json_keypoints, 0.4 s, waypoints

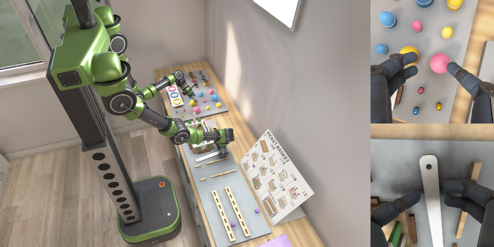R 572 -71 791, 0 -3 -100, 11 -99 3, 30, tips 0 -24 130, 12 23 131, -12 23 131. L 530 367 904, 45 18 -87, 16 -98 -12, 43, tips 0 31 145, 12 -30 146, -12 -29 146. Base. Camera 178 -983 2070, 13 69 -71, 96 -26 -7
{"right": {"points": [571.8, -68.1, 910.9, 569.3, -46.1, 790.3, 575.1, -96.0, 791.6], "thumb": [0.0, -24.4, 129.6], "index": [11.5, 22.8, 130.5], "middle": [-11.5, 23.2, 130.5]}, "left": {"points": [476.3, 344.8, 1009.2, 535.1, 335.7, 900.3, 525.1, 397.8, 908.2], "thumb": [0.0, 30.9, 145.3], "index": [11.5, -30.0, 146.3], "middle": [-11.5, -29.3, 146.1]}, "base": [0.0, 0.0, 0.000]}

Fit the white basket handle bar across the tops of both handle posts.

{"right": {"points": [572.0, -67.8, 903.5, 570.4, -53.9, 783.1, 574.3, -87.7, 784.0], "thumb": [0.0, -15.6, 129.6], "index": [11.5, 14.1, 130.5], "middle": [-11.5, 14.5, 130.5]}, "left": {"points": [476.5, 344.6, 1009.2, 535.3, 335.4, 900.2, 525.3, 397.8, 908.2], "thumb": [0.0, 31.2, 145.0], "index": [11.5, -30.4, 146.3], "middle": [-11.5, -29.4, 146.1]}, "base": [0.1, 0.1, 0.000]}
